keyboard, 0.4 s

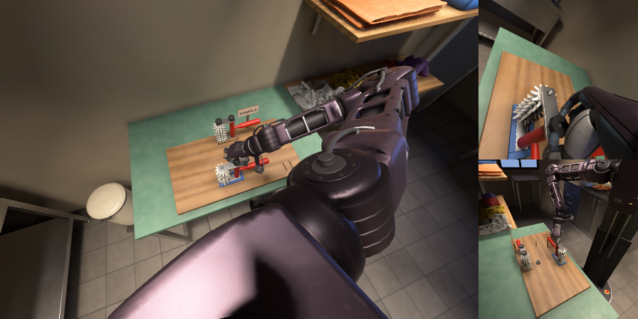R -10 565 290, 1 100 0, -95 1 30, 13, tips 14 22 90, 15 56 91, 6 38 52, -8 36 47, -18 35 43. Base. Head -39 62. Camera 711, 0 88 47, 100 0 0

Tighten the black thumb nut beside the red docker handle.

> r2 w1 e18 x13
